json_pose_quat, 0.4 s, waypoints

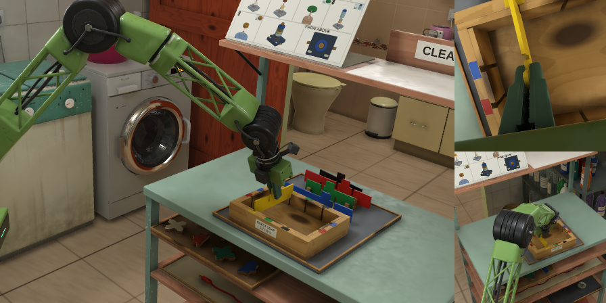R 963 -66 70, 30 24 -92, 62 -78 0, 3. Base. Camera 611 -1364 767, 14 91 -39, 99 -13 7
{"arm": {"position": [0.963, -0.066, 0.070], "rotation": [0.064, -0.925, -0.324, -0.187], "gripper": 0.003}, "base": [0.000, 0.000, 0.000]}

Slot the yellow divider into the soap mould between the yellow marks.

{"arm": {"position": [0.962, -0.066, 0.059], "gripper": 0.000}}
